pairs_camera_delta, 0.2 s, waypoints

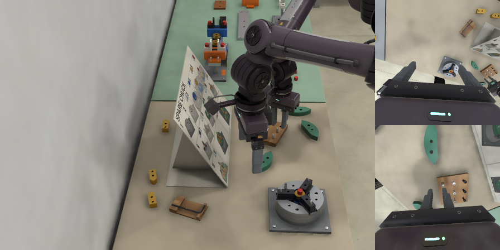R 300 -7 1744, 5 79 61, -84 -29 45, 23. L 142 59 1216, 6 79 61, -16 -59 79, 110. Base. Camera 1161, -5 -79 -61

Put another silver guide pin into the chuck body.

R: position x=+2 y=-11 z=+32 rotation rx=+0.1 ry=-0.1 rz=+0.0 | L: position x=+0 y=+0 z=+0 | base forward=+0 left=+0 turn_left=+0.0
